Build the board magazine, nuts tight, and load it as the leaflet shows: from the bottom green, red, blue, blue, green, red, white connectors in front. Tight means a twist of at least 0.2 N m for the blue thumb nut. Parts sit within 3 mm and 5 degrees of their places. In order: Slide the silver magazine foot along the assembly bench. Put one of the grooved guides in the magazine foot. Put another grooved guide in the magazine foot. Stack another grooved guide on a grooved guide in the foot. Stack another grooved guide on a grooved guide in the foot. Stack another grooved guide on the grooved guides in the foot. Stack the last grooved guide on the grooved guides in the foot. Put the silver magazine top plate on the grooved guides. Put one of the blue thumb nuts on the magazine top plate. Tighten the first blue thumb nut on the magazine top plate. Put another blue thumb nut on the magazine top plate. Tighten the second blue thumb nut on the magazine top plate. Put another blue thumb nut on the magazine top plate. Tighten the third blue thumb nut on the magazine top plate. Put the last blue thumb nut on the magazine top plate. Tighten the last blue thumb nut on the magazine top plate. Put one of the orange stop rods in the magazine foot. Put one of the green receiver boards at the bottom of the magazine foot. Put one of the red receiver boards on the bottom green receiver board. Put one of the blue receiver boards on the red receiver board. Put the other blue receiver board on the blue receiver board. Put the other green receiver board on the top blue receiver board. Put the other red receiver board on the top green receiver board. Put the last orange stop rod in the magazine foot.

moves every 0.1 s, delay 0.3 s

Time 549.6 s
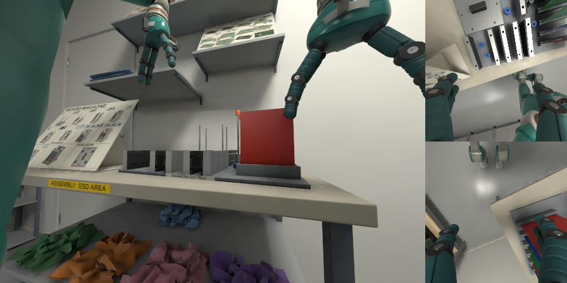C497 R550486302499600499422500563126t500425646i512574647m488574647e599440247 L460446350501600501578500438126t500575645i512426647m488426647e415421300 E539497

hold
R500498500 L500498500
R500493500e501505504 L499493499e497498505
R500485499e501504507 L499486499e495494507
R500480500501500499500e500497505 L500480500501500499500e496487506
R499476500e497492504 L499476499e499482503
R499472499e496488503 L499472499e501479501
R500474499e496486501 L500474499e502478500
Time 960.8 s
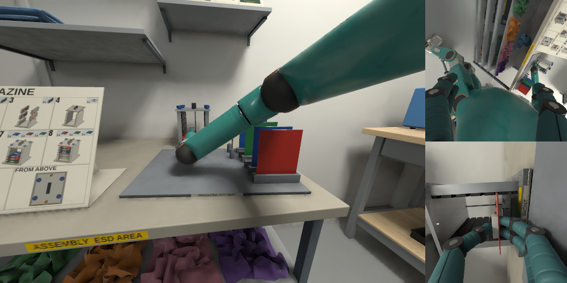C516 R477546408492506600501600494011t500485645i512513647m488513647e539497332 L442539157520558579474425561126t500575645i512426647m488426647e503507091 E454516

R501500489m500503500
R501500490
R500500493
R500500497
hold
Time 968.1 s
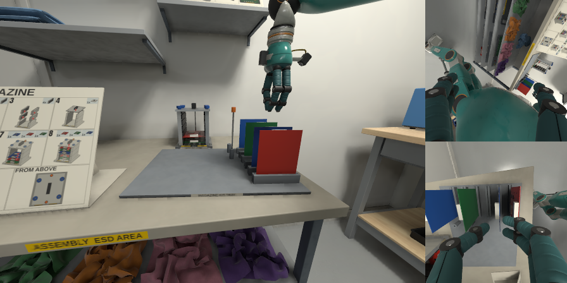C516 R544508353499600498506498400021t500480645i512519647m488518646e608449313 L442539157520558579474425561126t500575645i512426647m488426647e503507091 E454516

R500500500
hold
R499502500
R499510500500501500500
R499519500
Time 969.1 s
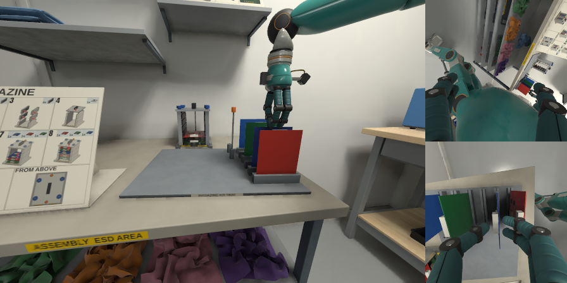C516 R544520352501600496505496400021t500480645i512519647m488518646e607451315 L442539157520558579474425561126t500575645i512426647m488426647e503507091 E454516

hold
R500501500t500504500i500496500m500497500
Rt500505500i500495500m500496500
R500501500t500505500i500495500m500496500
Rt500505500i500495500m500496500
Rt500505500i500495500m500496500
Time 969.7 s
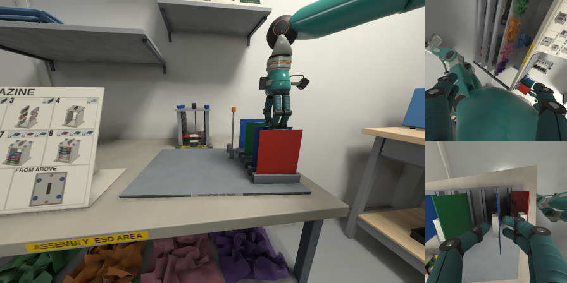C516 R544522352501600496505496400019t500481646i512518647m488517646e606451315 L442539157520558579474425561126t500575645i512426647m488426647e503507091 E454516

Rt500505500i500495500m500496500
Rt500500499i500499500m500495500
Rt500513494i500490495m500491496
Rt500525486i500480490m500482491
Rt500534478i500473485m500475486
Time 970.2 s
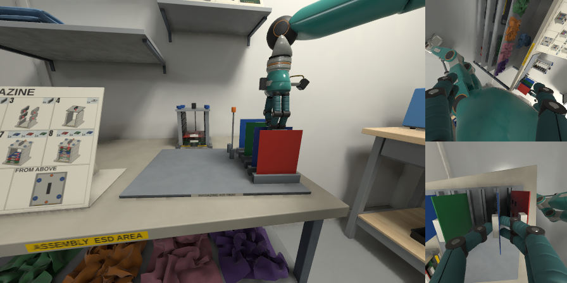C516 R544522352501600496505496400007t500487645i512511647m488511646e606451315 L442539157520558579474425561126t500575645i512426647m488426647e503507091 E454516

R500497500i500474486m500476487
R500486500t500532479
R498474500
R489466500t500531480
R478467500502500500500
R464482499507500500500
R454498497513500500500
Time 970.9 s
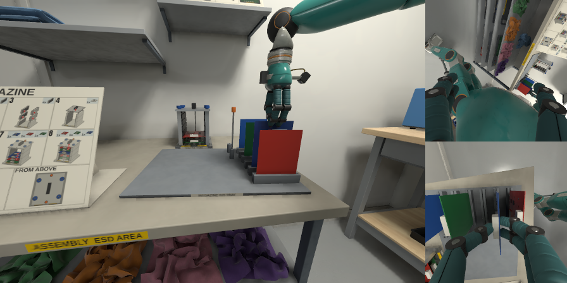C516 R543514352500600496505496400005t500489644i512511646m488511646e606450315 L442539157520558579474425561126t500575645i512426647m488426647e503507091 E454516

R453505497517500501500e476502516
R456506497518500501500e476500515
R461505497518499501500
R464506497519499501500
R466506497519500501500
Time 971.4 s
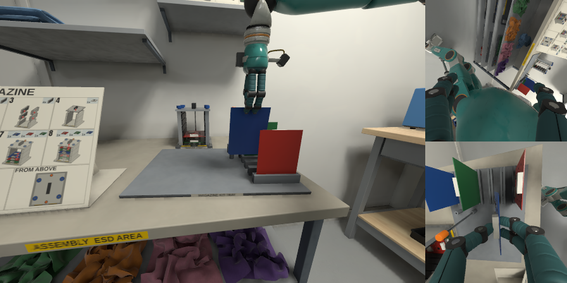C516 R519509351500598520505520402005t500489644i512511646m488511646e593451324 L442538157520558579474425562126t500575645i512426647m488426647e503507091 E454516

R469507497519500501500
R475509498519500501500
R483512500519500501500
R492517502518499501500
R500522503518499501500m500475487
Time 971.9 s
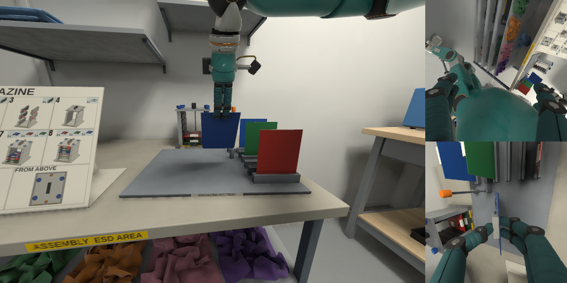C516 R503512351498586551505551414005t500489644i512511646m488511646e577455332 L442538157520558579474425561126t500575645i512426647m488426647e503507091 E454516

R505524505519500501500
R507525507519500501500
R503523510519500501500
R496520513519499501500
R487518517519499501500
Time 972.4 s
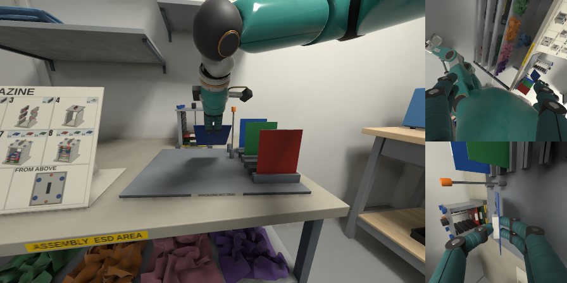C516 R501523353496563577504577437005t500489644i512511646m488511646e569464335 L442538157520558579474425561126t500575645i512426647m488426647e503507091 E454516

R480515519519500501500e468524503
R475514521519500501500e464524501
R472514524519500501500e465525499
R471515525518499501500e466526496
R470514526517499501500
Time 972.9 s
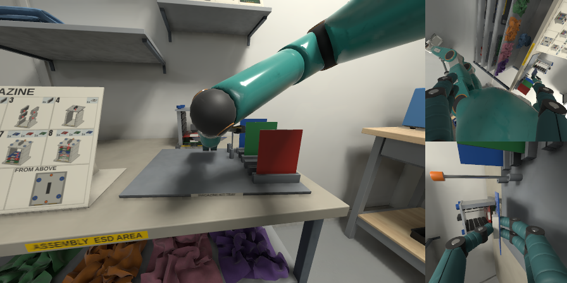C516 R495532362494532594502595468005t500489644i512511646m488511646e555478337 L442538157520558579474425561126t500575645i512426647m488426647e503507091 E454516

R477510525512500501500
R486506521507500500500
R493502513
R498501504501499500500
hold
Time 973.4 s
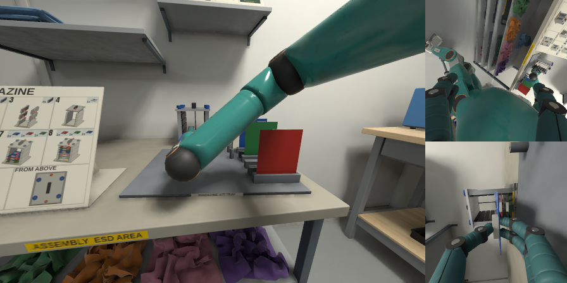C516 R480539376493503600501600497005t500489644i512511646m488511646e540489334 L442538157520558579474425561126t500575645i512426647m488426647e503507091 E454516

hold
R500500501
R500500503499500500500t500530481m500474486
R500499505
R500499505499500500500
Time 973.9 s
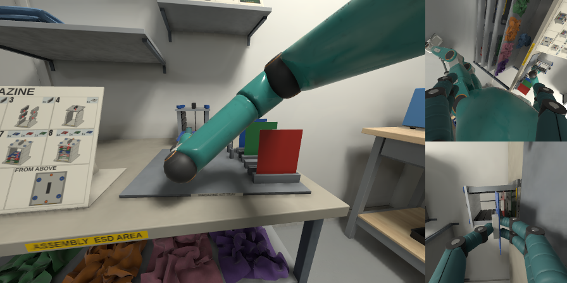C516 R479539377492502600501600498005t500489644i512511646m488511646e540490334 L442538157520558579474425561126t500575645i512426647m488426647e503507091 E454516

R500500505498500500500
R500499505
R500499506
R500499506
R500500505
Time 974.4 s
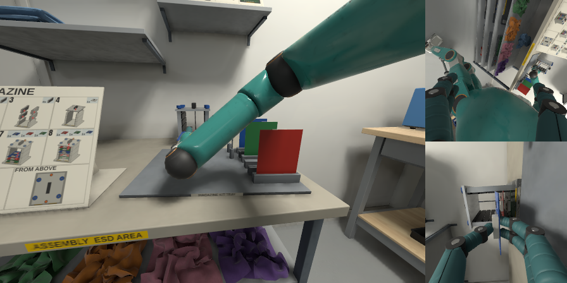C516 R479539380492505600501600495005t500489644i512511646m488511646e541489335 L442538157520558579474425561126t500575645i512426647m488426647e503507091 E454516

R500500505
R500500506
R500499506
R500500505
hold
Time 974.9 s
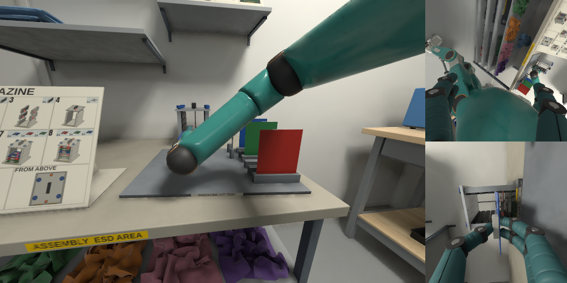C516 R479539383492505600501600495005t500489644i512511646m488511646e541488335 L442538157520558579474425561126t500575645i512426647m488426647e503507091 E454516

hold
hold
R499499508
R499499517
R498499525
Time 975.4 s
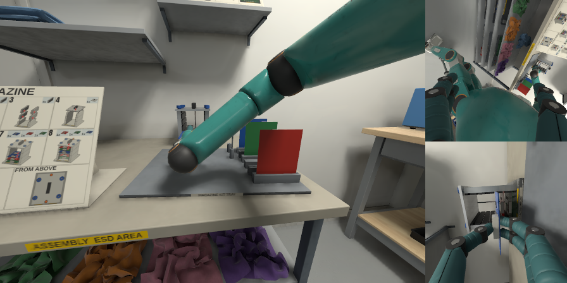C516 R479539385492505600501600495005t500489644i512511646m488511646e542488335 L442538157520558579474425561126t500575645i512426647m488426647e503507091 E454516

R498500530
R498500533
R498500533
R498500527
R499500520e495499499
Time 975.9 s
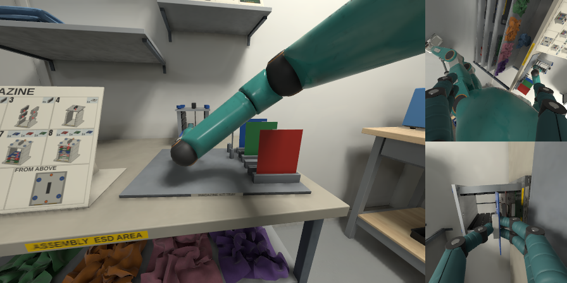C516 R478539397492505600501600495005t500489644i512511646m488511646e541489334 L442538157520558579474425561126t500575645i512426647m488426647e503507091 E454516

R500500510
R500499503
hold
hold
hold
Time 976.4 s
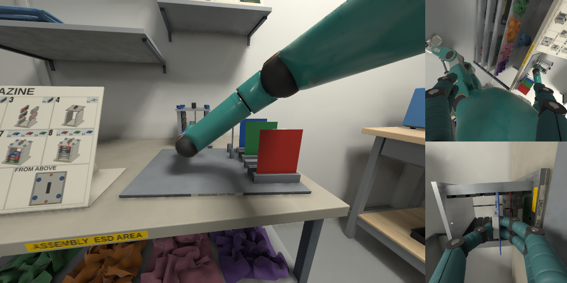C516 R477539408492505600501600495005t500489644i512511646m488511646e539489334 L442538157520558579474425561126t500575645i512426647m488426647e503507091 E454516

R500500501t500518491i500484493m500485493
R500501501t500502500i500498500m500498500
Rt500499500i500501500m500501500
Rt500498500i500503500m500502500
R500500497t500497499i500503499m500503499
R500500494t500494500i500507500m500506500
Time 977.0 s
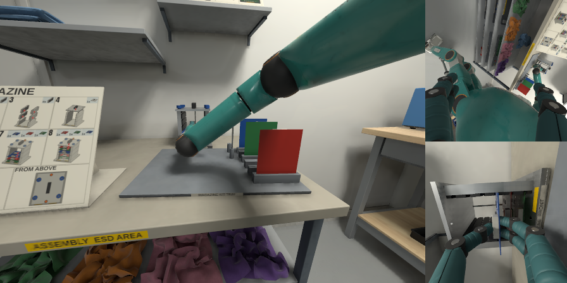C516 R477539408492505600501600495007t500487645i512512647m488512646e539489334 L442538157520558579474425561126t500575645i512426647m488426647e503507091 E454516

R501500491t500492500m500507500
R501500489t500494500
R500500489t500497500m500503500
R500500492
R500500496
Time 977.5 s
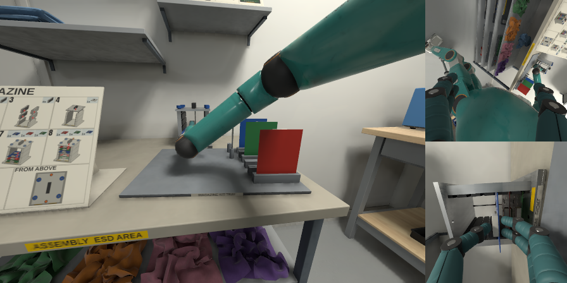C516 R478539405492505600501600495023t500479645i512519647m488520646e540489334 L442538157520558579474425561126t500575645i512426647m488426647e503507091 E454516

hold
hold
hold
hold
R500493500t500501500i500498499m500499500
R500488500500499500500t500509497i500492497m500493498
